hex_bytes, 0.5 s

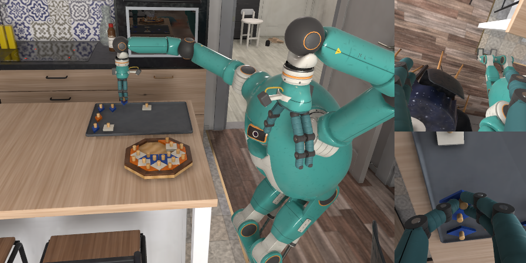R -317 630 1469, 0 100 -6, 9 -6 -99, 3, tips 0 -10 146, 12 8 147, -12 12 147. L 207 380 652, 0 100 0, -34 0 94, 126, tips 0 75 145, 12 -74 147, -12 -74 147. Base. Camera 702, 2 48 88, 100 -3 0

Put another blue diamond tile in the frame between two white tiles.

A1FC467CD8177DAB19FF4800800800800800800800800800800800800800800800000800800800800800800800800800800800800
